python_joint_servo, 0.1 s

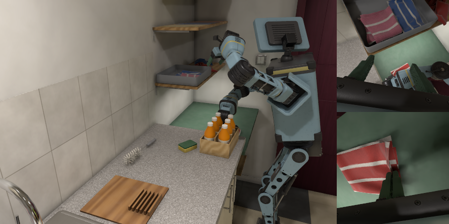R joints 83 -17 -107 63 76 -95 -94, 364 78 829, -2 -39 -92, 2 92 -39, 2. L joints 137 48 -81 110 -76 78 -148, 443 143 1349, 51 -39 -76, -61 -79 0, 81. Torso joints 494. Base. Camera 22 1726 1659, 40 -84 -36, -91 -42 -2
right.servo_j([1.454, -0.295, -1.872, 1.103, 1.332, -1.653, -1.637])
right.gripper.move(0.002)
left.servo_j([2.386, 0.840, -1.407, 1.928, -1.332, 1.362, -2.586])
left.gripper.move(0.081)
torso.move(0.494)
base.move(0.000, 0.000, 0.000)

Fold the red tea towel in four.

right.servo_j([1.456, -0.279, -1.862, 1.128, 1.326, -1.635, -1.630])
right.gripper.move(0.013)
